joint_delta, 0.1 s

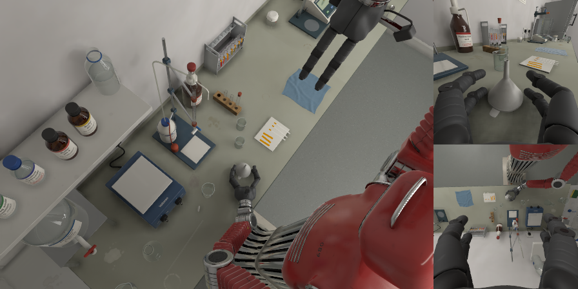R joints 169 20 -134 69 -24 115 124, 350 -191 847, 0 0 -100, 0 100 0, 126, tips 18 -74 147, 18 74 147, -18 74 147, -18 -74 147. L joints 41 5 -124 63 -78 -51 -126, 395 -158 35, 60 -79 -13, -79 -61 0, 70, tips 18 43 147, 18 -43 147, -18 -43 147, -18 43 147. Torso joints 731. Camera 314 274 1330, 18 -32 -93, -78 -62 6

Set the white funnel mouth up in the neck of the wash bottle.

L495496498487495499508491t500495500i500505500m500505500r500495500
